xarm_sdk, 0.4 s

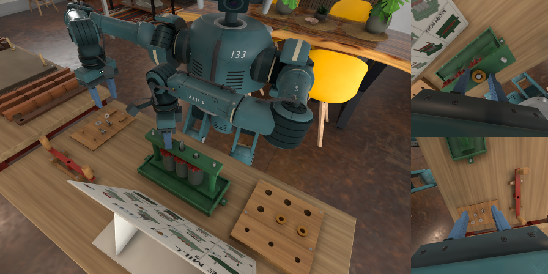R 307 -308 1026, 0 0 -100, 99 -16 0, 51. L 341 -65 977, 1 -1 -100, -86 -51 -1, 41. Base. Camera 741 201 1475, -66 -24 -72, -38 92 5
right.set_servo_cartesian([307.4, -308.3, 1026.0, 179.8, 0.0, 81.0])
right.set_gripper_position(392)
left.set_servo_cartesian([341.2, -65.0, 977.4, -179.6, -0.6, -59.5])
left.set_gripper_position(320)
base.move(0.0, 0.0, 0.0)

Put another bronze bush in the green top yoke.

right.set_servo_cartesian([307.5, -308.3, 1026.0, 179.8, 0.0, 81.0])
left.set_servo_cartesian([341.3, -62.8, 1001.0, -179.7, -0.6, -59.4])
left.set_gripper_position(343)
base.move(-0.1, 0.0, 0.0)
